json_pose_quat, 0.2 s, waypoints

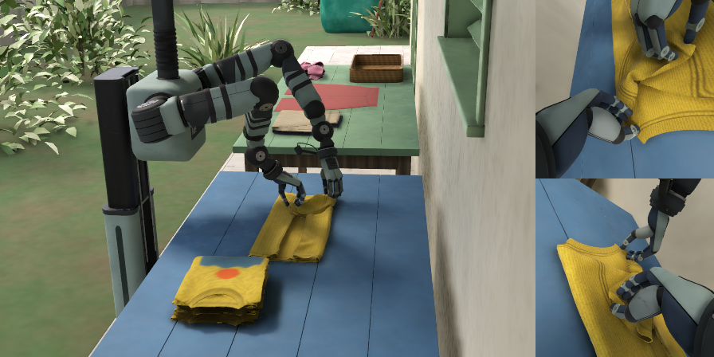R 395 79 820, 5 2 -100, 94 35 5, 16, tips 12 25 104, 17 53 105, 3 54 105, -11 54 102. L 500 164 818, -9 17 -98, -50 85 19, 18, tips 13 -24 104, 18 -54 105, 3 -54 105, -10 -55 102. Base. Camera 688 -1947 1640, -17 93 -34, 99 16 -4
{"right": {"position": [0.395, 0.079, 0.820], "rotation": [0.014, 0.571, 0.821, 0.022], "gripper": 0.016, "thumb": [0.012, 0.025, 0.104], "index": [0.017, 0.053, 0.105], "middle": [0.003, 0.054, 0.105], "ring": [-0.011, 0.054, 0.102]}, "left": {"position": [0.500, 0.164, 0.818], "rotation": [0.023, 0.260, -0.961, -0.095], "gripper": 0.018, "thumb": [0.013, -0.024, 0.104], "index": [0.018, -0.054, 0.105], "middle": [0.003, -0.054, 0.105], "ring": [-0.010, -0.055, 0.102]}, "base": [0.000, 0.000, 0.000]}

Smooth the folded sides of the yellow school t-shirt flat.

{"right": {"position": [0.397, 0.080, 0.820], "gripper": 0.010, "thumb": [0.012, 0.027, 0.104], "index": [0.017, 0.048, 0.105], "middle": [0.003, 0.049, 0.105], "ring": [-0.011, 0.049, 0.102]}, "left": {"index": [0.018, -0.055, 0.105], "middle": [0.003, -0.054, 0.106]}}
